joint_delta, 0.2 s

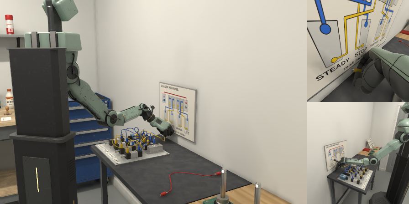R joints 19 40 54 -40 -71 107, 752 -370 31, 46 -17 -87, -35 -94 0, 1, tips 23 42 127, 24 70 129, 8 54 76, -14 51 68. Torso joints 668. Base. Camera -1187 -767 651, 95 24 -19, 25 -97 0

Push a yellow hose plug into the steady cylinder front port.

R501503496500503497499t501510495i502490495m500500500r500500499 B500500500
